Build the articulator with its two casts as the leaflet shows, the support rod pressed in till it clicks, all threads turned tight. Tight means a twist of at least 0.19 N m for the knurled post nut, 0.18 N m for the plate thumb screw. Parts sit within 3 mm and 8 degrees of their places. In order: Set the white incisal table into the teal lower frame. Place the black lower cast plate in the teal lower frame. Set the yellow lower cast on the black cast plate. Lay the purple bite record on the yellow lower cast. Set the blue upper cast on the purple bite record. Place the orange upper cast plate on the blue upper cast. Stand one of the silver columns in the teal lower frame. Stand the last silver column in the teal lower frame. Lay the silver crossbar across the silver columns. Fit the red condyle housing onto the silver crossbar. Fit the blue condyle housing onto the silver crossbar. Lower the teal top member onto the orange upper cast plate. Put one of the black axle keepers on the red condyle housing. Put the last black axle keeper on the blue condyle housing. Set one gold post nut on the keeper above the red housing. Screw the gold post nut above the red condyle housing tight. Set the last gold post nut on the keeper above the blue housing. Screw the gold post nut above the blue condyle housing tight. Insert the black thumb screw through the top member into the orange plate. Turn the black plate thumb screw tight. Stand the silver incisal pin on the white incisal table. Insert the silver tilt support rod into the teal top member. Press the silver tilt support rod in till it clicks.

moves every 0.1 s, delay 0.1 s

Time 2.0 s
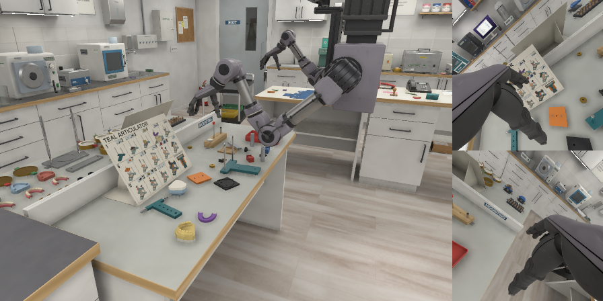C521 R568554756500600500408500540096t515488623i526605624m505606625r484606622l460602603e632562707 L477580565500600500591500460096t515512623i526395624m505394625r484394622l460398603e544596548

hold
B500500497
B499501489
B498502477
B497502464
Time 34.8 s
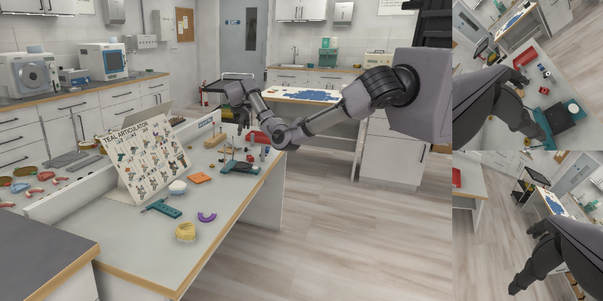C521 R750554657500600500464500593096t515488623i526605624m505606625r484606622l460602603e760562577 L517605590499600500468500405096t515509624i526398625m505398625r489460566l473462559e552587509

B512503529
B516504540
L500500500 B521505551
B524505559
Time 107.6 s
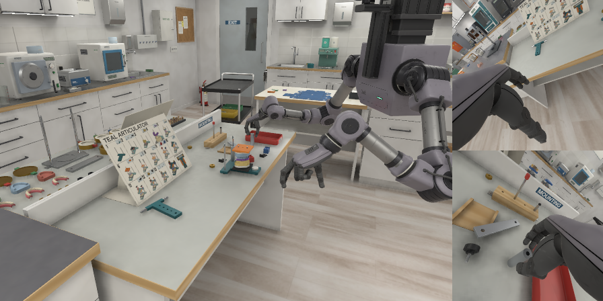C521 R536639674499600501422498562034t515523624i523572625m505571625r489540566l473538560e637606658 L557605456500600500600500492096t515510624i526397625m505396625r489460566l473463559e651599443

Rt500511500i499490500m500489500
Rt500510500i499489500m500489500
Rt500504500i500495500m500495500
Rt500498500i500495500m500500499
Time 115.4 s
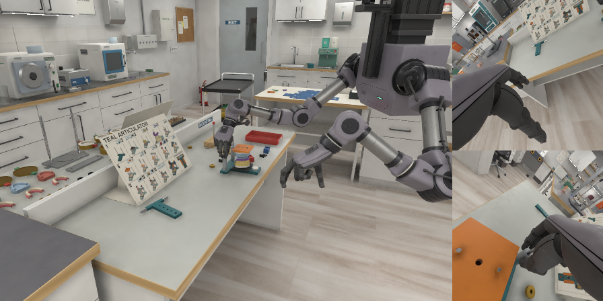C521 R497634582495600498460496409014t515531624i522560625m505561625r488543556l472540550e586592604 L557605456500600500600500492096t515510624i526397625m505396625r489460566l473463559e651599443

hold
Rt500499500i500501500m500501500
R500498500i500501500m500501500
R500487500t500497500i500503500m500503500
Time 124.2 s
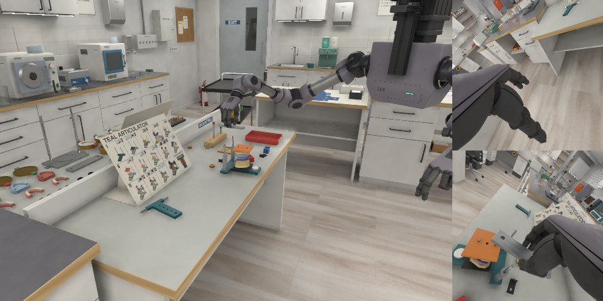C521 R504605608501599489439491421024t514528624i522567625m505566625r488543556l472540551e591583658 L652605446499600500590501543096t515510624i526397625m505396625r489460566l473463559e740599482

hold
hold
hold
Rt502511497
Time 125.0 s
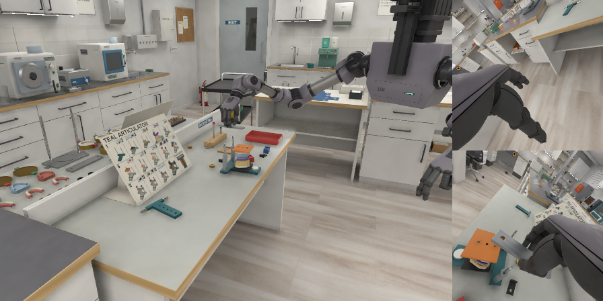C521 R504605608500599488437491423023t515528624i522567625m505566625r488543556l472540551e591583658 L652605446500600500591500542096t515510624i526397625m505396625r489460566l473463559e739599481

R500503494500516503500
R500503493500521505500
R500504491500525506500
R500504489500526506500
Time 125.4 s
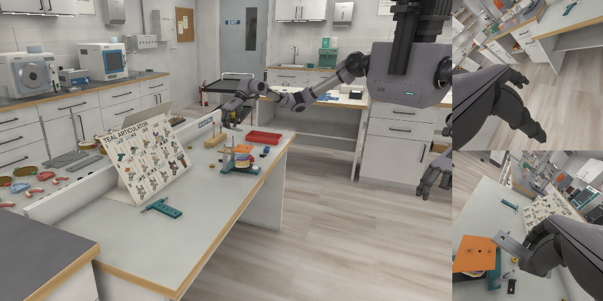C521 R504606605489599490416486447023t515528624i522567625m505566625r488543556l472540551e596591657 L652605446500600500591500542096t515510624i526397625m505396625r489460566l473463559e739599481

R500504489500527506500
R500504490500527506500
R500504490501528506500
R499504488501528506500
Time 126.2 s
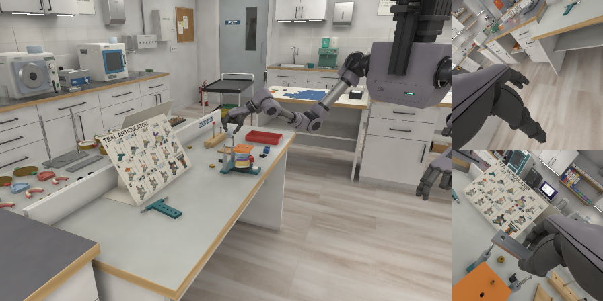C521 R503610597472596505406471516023t515528624i522567625m505566625r488543556l472540551e607606621 L652605446500600500591500542096t515510624i526397625m505396625r489460566l473463559e739599481

R499513493501516504500
R500516496501510502500
R501513499
hold
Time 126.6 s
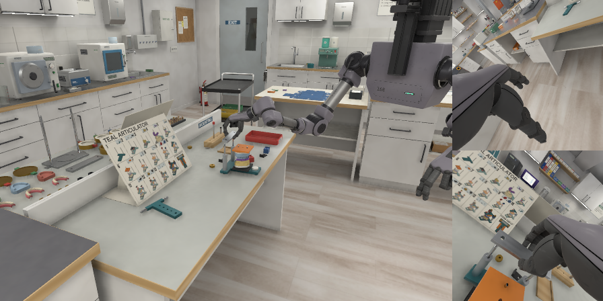C521 R503615595470595511411468531023t515528624i522567625m505566625r488543556l472540551e609606614 L652605446500600500591500542096t515510624i526397625m505396625r489460566l473463559e739599481

hold
hold
R499501500
R498502500500499500500
R498502500
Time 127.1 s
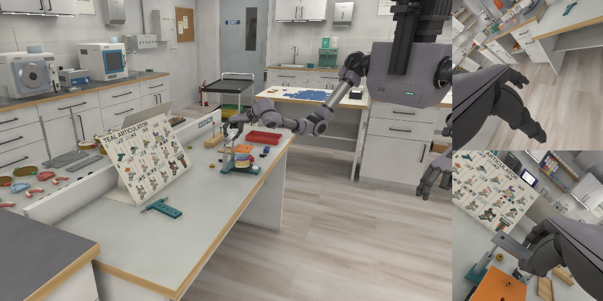C521 R503616595470595511410468531023t515528624i522567625m505566625r488543556l472540551e609606614 L652605446500600500591500542096t515510624i526397625m505396625r489460566l473463559e739599481

R499501501
R498501501
R497501501
R497501501500500499500
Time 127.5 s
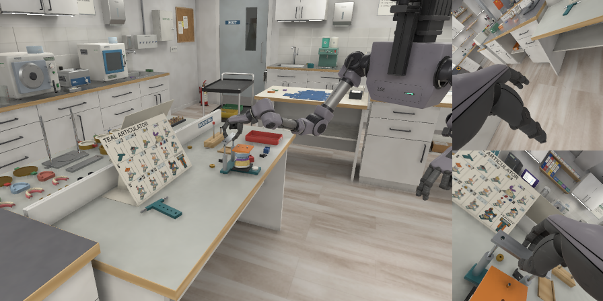C521 R502617595470595511410468531024t515527624i522567625m505566625r488543556l472540551e608606615 L652605446500600500591500542096t515510624i526397625m505396625r489460566l473463559e739599481

R498500501499500498500
R497500501497500493500
R496500502496500487500
R495500502494500482500
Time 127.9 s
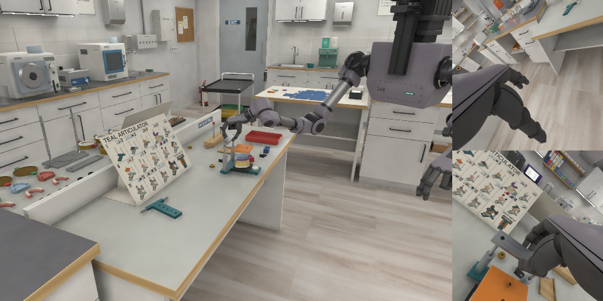C521 R501617596480598507408479532024t515527624i522566625m505566625r488543556l472540551e604603615 L652605446500600500591500542096t515510624i526397625m505396625r489460566l473463559e739599481

R495500501493500480500
R497500501495500486500
hold
hold
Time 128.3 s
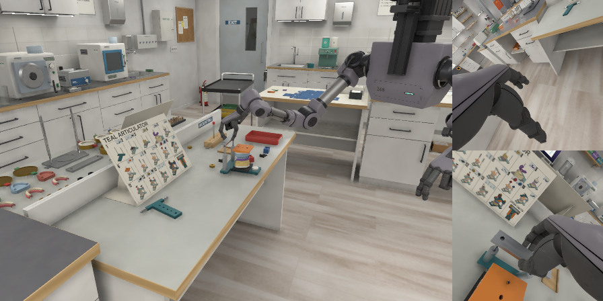C521 R501617596499600501405499532024t515527624i522566625m505566625r488543556l472540551e597597614 L652605446500600500591500542096t515510624i526397625m505396625r489460566l473463559e739599481

hold
R500505500t501513497i500495499m500493497
R500512500500500499500t502520494i499492498m500490496
R500518500499500496500
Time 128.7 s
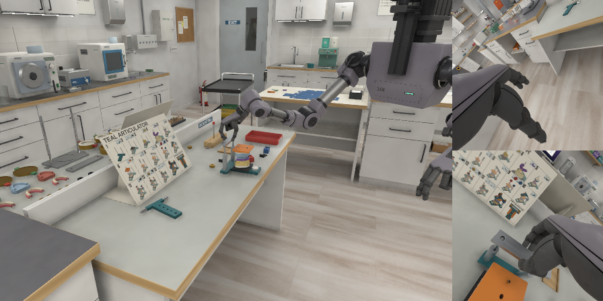C521 R501620596500600501405500532023t515528624i522566625m505566625r488543556l472540551e597598614 L652605446500600500591500542096t515510624i526397625m505396625r489460566l473463559e739599481

R499519500498500495500t502521493i499490497m500488495
R499519501498500495500
R500520501498500496500m500489496
R499509500499500498500
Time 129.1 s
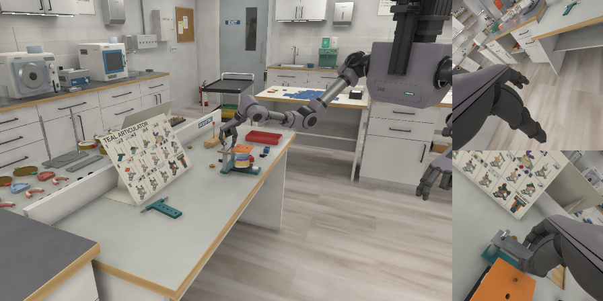C521 R501627596507600498406507532022t515528624i522566625m505565625r488543556l472540551e596597614 L652605446500600500591500542096t515510624i526397625m505396625r489460566l473463559e739599481

R500503500500500499500
hold
hold
hold
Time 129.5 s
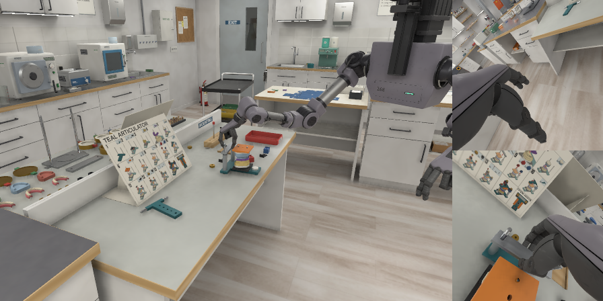C521 R501628596507600498406508532022t515528624i522566625m505566625r488543556l472540551e596597614 L652605446500600500591500542096t515510624i526397625m505396625r489460566l473463559e739599481

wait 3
Rt501511497i500495499m500494498
Rt500499500i500499500m500499500
Ri500501500m500501500
hold
Rt500500499i500501500m500501500
Rt500498500i500503500m500503500r500499502l500499502
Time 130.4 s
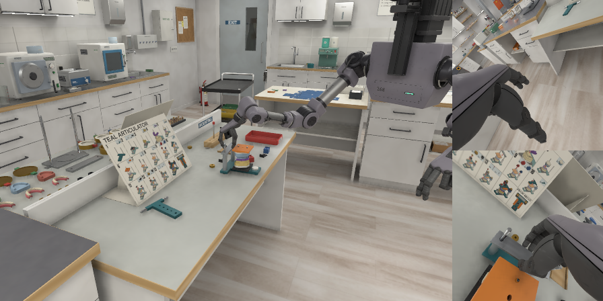C521 R501628596507600498406508532025t515527624i522567625m505567625r488543556l472540551e596596614 L652605446500600500591500542096t515510624i526397625m505396625r489460566l473463559e739599481

Rt500497500r500499505l500499504
Rt500497501r500499505l500499504
Rm500501500r500499505l500499505
R499500500m500501500r500499505l500499504
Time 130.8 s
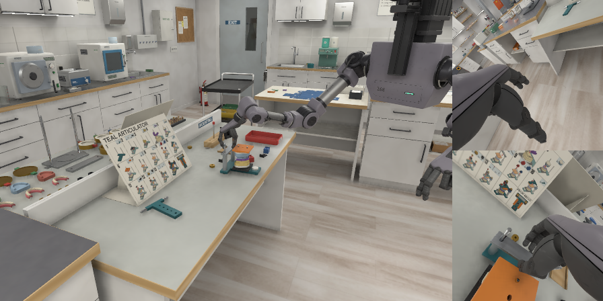C521 R501628596507600498406508532030t515525624i523570625m505570625r488541561l473539555e596596614 L652605446500600500591500542096t515510624i526397625m505396625r489460566l473463559e739599481

R499499500
R498498501t500498500
R498495501t500499500
R499491500l500500501
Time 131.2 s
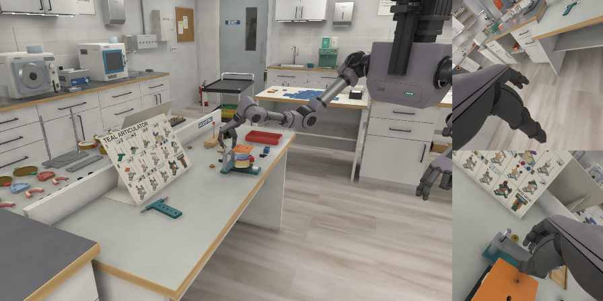C521 R500628596508600498406508532032t515523624i523570625m505570625r489541565l473538558e596596614 L652605446500600500591500542096t515510624i526397625m505396625r489460566l473463559e739599481

R500484500r500499501
R500475500
R499471501
R499470500
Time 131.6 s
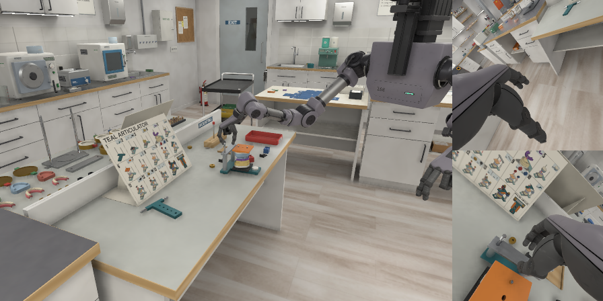C521 R500618596507600498406508532032t515523624i523570625m505570625r489540566l473538559e594594614 L652605446500600500591500542096t515510624i526397625m505396625r489460566l473463559e739599481

R500477500
hold
hold
R500500500
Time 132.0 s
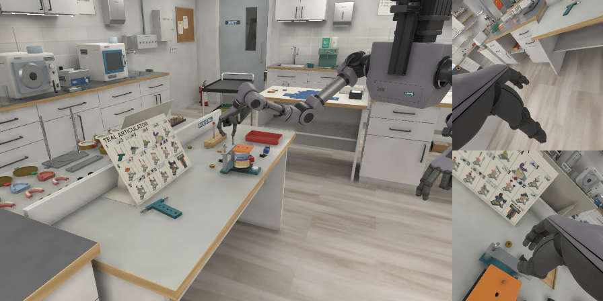C521 R500612596507600498406508532032t515523624i523570625m505570625r489540566l473538559e592592613 L652605446500600500591500542096t515510624i526397625m505396625r489460566l473463559e739599481

hold
R501496501500497500500t500496500i500505500m500504500
R503490503500493500500t500493500i501508500m500508500
R507488506499486500500t500490500i501511500m500510500
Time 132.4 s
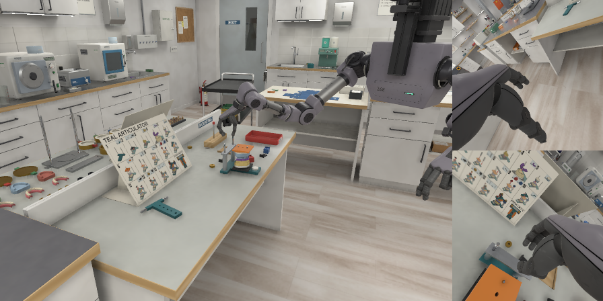C521 R500611596507600498405508529036t515521624i523572625m505572625r489540566l473538559e592592614 L652605446500600500591500542096t515510624i526397625m505396625r489460566l473463559e739599481

R511493508499477501500t500490500i501509500m500509500
R515498511499469501500m500506500
R516500512499466501500
R516500513499465500500
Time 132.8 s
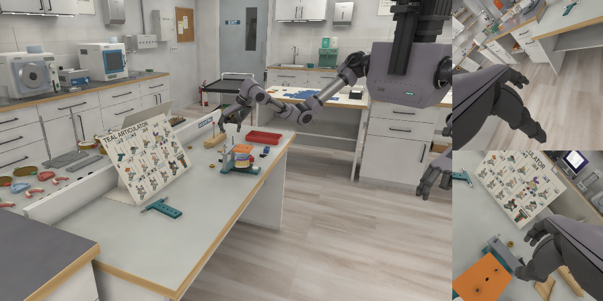C521 R506608601506600500401506489057t515511624i524583625m505583625r489540566l473538559e594596630 L652605446500600500591500542096t515510624i526397625m505396625r489460566l473463559e739599481

R516500513498466500500
R516500513498466501500
R516500513498465501500
R516500513498465500500
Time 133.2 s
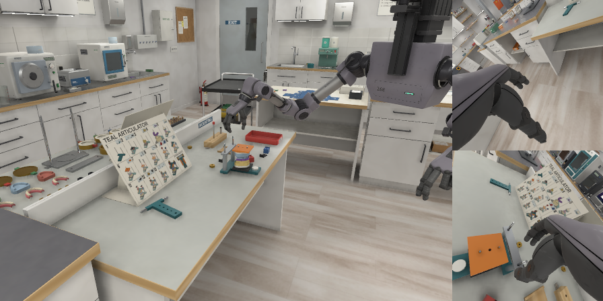C521 R511609605505600502415505448058t515510624i524583625m505583625r489540566l473538559e596592652 L652605446500600500591500542096t515510624i526397625m505396625r489460566l473463559e739599481

R516500513498466500500
R516500513498466500500
R516500513498465500500
R515500513498466500500
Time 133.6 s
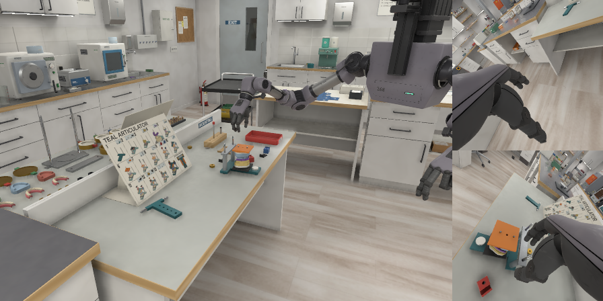C521 R518608611503600502450503414058t515510624i524583625m505583625r489540566l473538559e596583667 L652605446500600500591500542096t515510624i526397625m505396625r489460566l473463559e739599481

R516500513498466500500
R516503513498466500500
R516507513498465501500
R514517512499468501500
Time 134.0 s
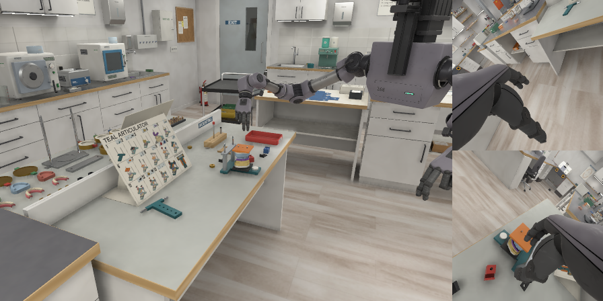C521 R525609616501600501497501400058t514510624i524583625m505583625r489540566l473538559e594578670 L652605446500600500591500542096t515510624i526397625m505396625r489460566l473463559e739599481

R513530511499472500500
R510539507499480499500
R505538504500490500500
R501534501
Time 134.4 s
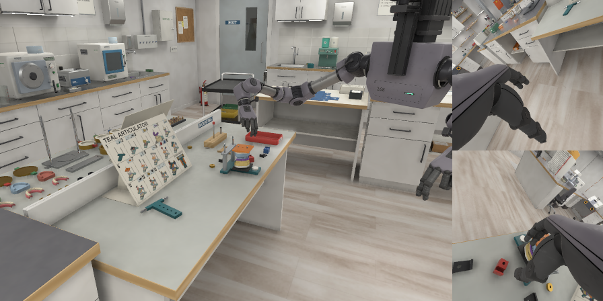C521 R529622620500600499532499405058t515510624i524583625m505583625r489540566l473538559e595583665 L652605446500600500591500542096t515510624i526397625m505396625r489460566l473463559e739599481

R500532500
R500532500
R500532500
R500530500
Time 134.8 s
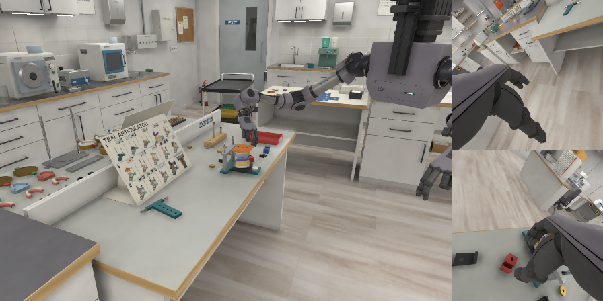C521 R530636620500600500533500406058t514510624i524583625m505583625r489540566l473538559e596588660 L652605446500600500591500542096t515510624i526397625m505396625r489460566l473463559e739599481

R500527500
R500520500
R500510500
hold
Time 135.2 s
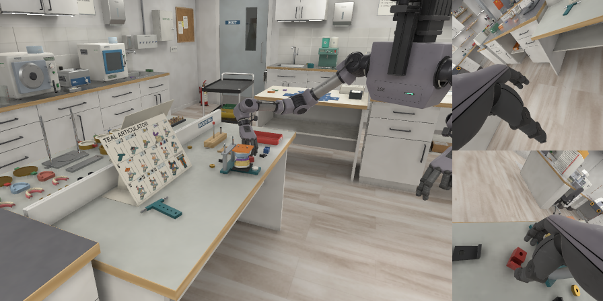C521 R530646620500600500533500406058t514510624i524583625m505583625r489540566l473538559e597591657 L652605446500600500591500542096t515510624i526397625m505396625r489460566l473463559e739599481

hold
hold
R500507500
R500515500500499500500
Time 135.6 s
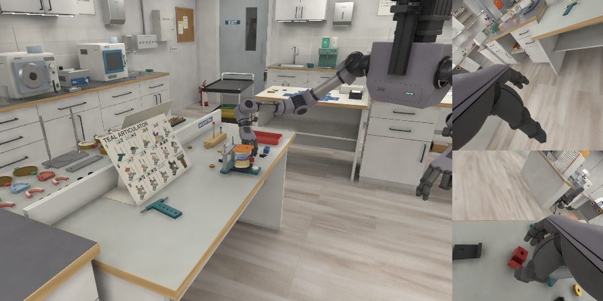C521 R530648620500600500533500406058t514510624i524583625m505583625r489540566l473538559e597591656 L652605446500600500591500542096t515510624i526397625m505396625r489460566l473463559e739599481

R501517499
R501513499
R500507500
hold
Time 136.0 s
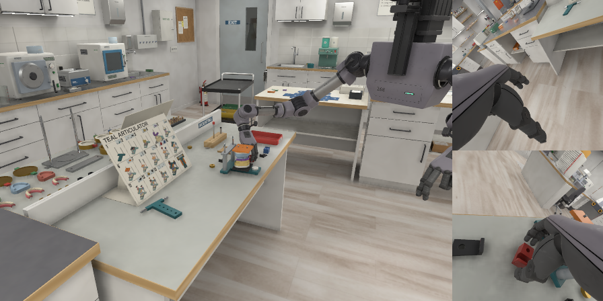C521 R530652620500600500534500406058t515510624i524583625m505583625r489540566l473538559e597593653 L652605446500600500591500542096t515510624i526397625m505396625r489460566l473463559e739599481

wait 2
Rt500503500i500498500m500498500
Rt500506500i499494500m500495500
Rt500510500i499491500m500491500
Rt500511500i499489500m500490500
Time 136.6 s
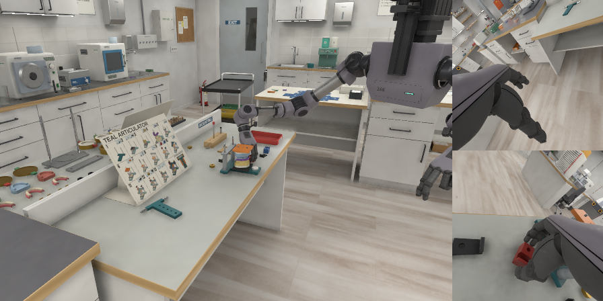C521 R530652620500600500534500406044t515517624i523576625m505577625r489540566l473538559e597593653 L652605446500600500591500542096t515510624i526397625m505396625r489460566l473463559e739599481

Rt501501500i500500501m500499500
Rt501505499i500498500m500498499r500500499l500500499
Rt501511498i500496499m500496498r500500497l500500497
Rt501518497i499491498m500491498
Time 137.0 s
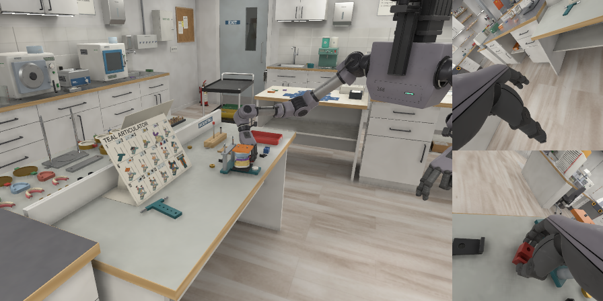C521 R530652620500600500534500406039t515520624i523574625m505574625r489540565l473538558e597593653 L652605446500600500591500542096t515510624i526397625m505396625r489460566l473463559e739599481

Rt501516497r500500497
R500500500i499491499m500492499r500500497l500500498
Rt501516497m500491498l500500498
Rr500500497l500500498
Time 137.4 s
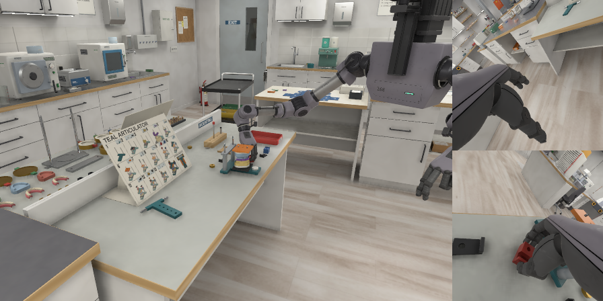C521 R530652620500600500534500406037t515521624i523574625m505573625r489540561l473538555e597593653 L652605446500600500591500542096t515510624i526397625m505396625r489460566l473463559e739599481

Ri499491498r500501497l500501498
R500498500
R500487500t502516496r500501498l500501498
R500474500
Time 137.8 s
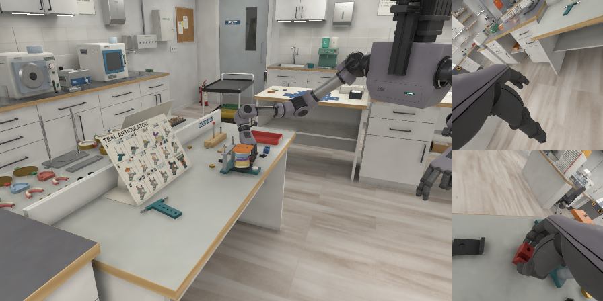C521 R530650620500600500534500406037t514521624i523573625m505573625r488541558l473539553e597592654 L652605446500600500591500542096t515510624i526397625m505396625r489460566l473463559e739599481

R499460501
R500452500m500492498r500501499l500501499
R500448500
R500447499500501499500
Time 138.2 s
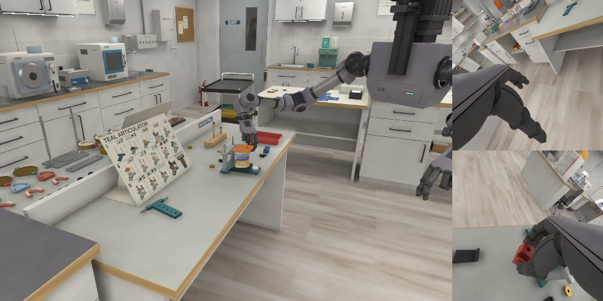C521 R530632620499600500534501406037t515521624i523573625m505573625r488542557l472540551e596586663 L652605446500600500591500542096t515510624i526397625m505396625r489460566l473463559e739599481

R496446496499507500500r500501499
R493447492498515501500
R489459486496524503500
R487476481495531504500
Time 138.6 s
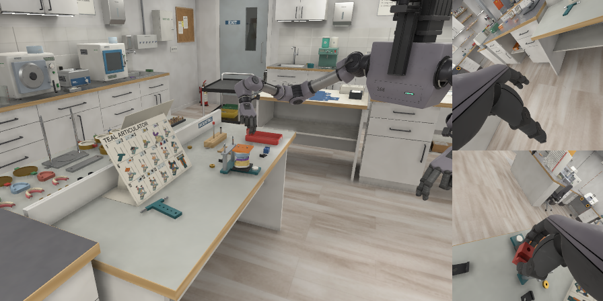C521 R526610615496600498508498400037t515521624i523573625m505573625r488543556l472540551e595578671 L652605446500600500591500542096t515510624i526397625m505396625r489460566l473463559e739599481

R486489479495535504500
R485496479495535505500
R484500478495535505500
R484501478495535505500
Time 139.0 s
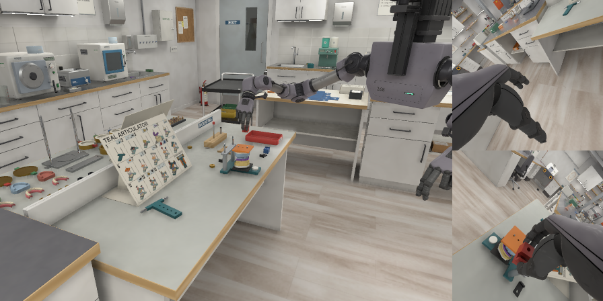C521 R521608608490599495465492407037t515521624i523573625m505573625r488543556l472540551e599581674 L652605446500600500591500542096t515510624i526397625m505396625r489460566l473463559e739599481

R484501478495536505500
R485501478496536506500
R484501478496536506500
R484501478496536505500
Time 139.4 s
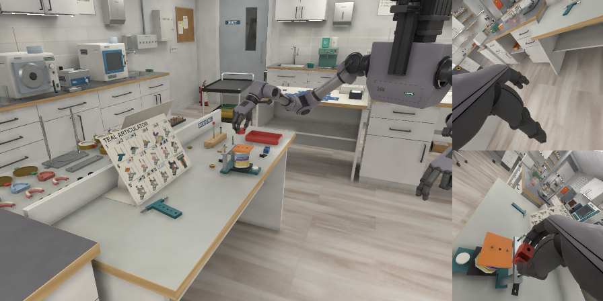C521 R513608598480598496421481442037t515521624i523573625m505573625r488543556l472540551e604598656 L652605446500600500591500542096t515510624i526397625m505396625r489460566l473463559e739599481

R484501478496536505500
R484502478497536505500
R484502477497536505500
R485501477497535504500
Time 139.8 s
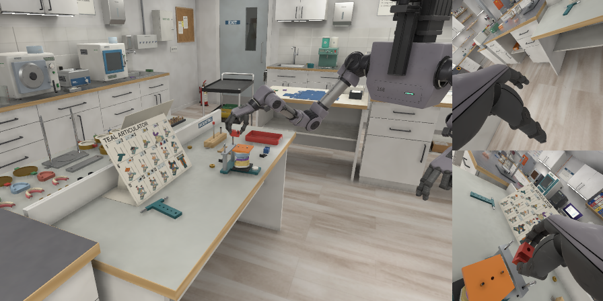C521 R507608590474597501405475483037t515521624i523573625m505573625r488543556l472540551e607606625 L652605446500600500591500542096t515510624i526397625m505396625r489460566l473463559e739599481

R485502477497535504500
R486504478498532504500
R490511483499524503500
R494517488500515502500
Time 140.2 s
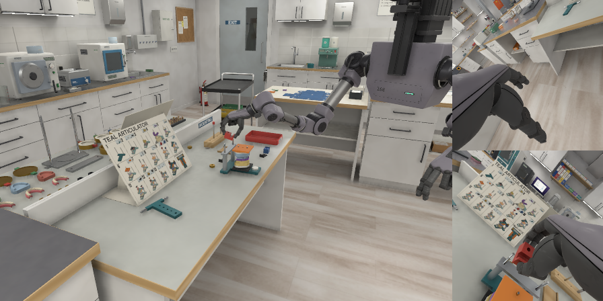C521 R501610581471595509409470529037t515521624i523573625m505573625r488543556l472540551e606602604 L652605446500600500591500542096t515510624i526397625m505396625r489460566l473463559e739599481

R498514495500507501500
hold
hold
hold
hold
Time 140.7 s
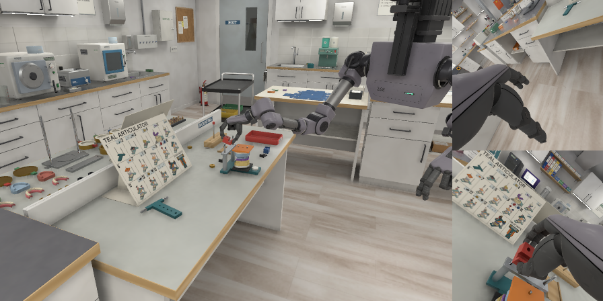C521 R501613581471595510410469532037t515521624i523573625m505573625r488543556l472540551e606601601 L652605446500600500591500542096t515510624i526397625m505396625r489460566l473463559e739599481

R500501500
hold
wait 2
R500502499502500501500
R500503499
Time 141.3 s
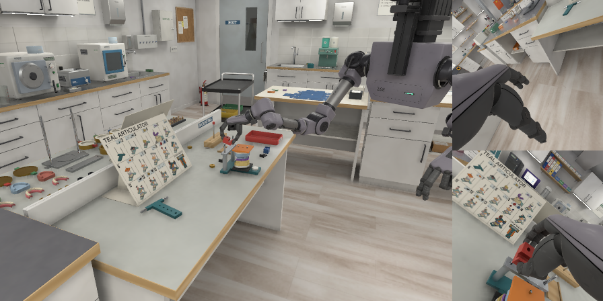C521 R501613581471595511411469532037t515521624i523573625m505573625r488543556l472540551e607601601 L652605446500600500591500542096t515510624i526397625m505396625r489460566l473463559e739599481

R500503499502500500500
R498501501
R497500501
R497501501
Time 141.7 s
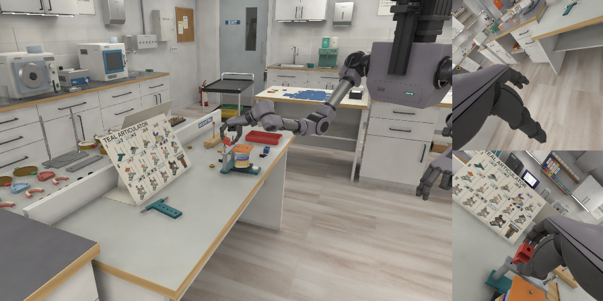C521 R500614581471595513411468531037t515521624i523573625m505573625r488543556l472540551e606601601 L652605446500600500591500542096t515510624i526397625m505396625r489460566l473463559e739599481

R498501501499501499500
R498501501499501498500
R497499501497500493500
R496499501495500487500
